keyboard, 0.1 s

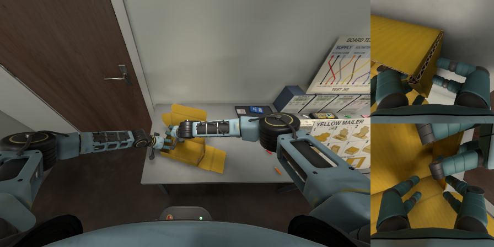R -61 612 396, -31 84 44, -85 -46 26, 47, tips 19 -31 132, 19 32 131, -19 31 131, -19 -31 131. L -110 666 358, 45 84 30, -88 37 29, 6, tips 19 13 108, 19 -10 108, -19 -16 109, -19 7 108. Base. Head 0 52. Camera 1453, 0 79 62, 100 0 0

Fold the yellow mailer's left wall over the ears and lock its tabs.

R> f1 x15 L> x6
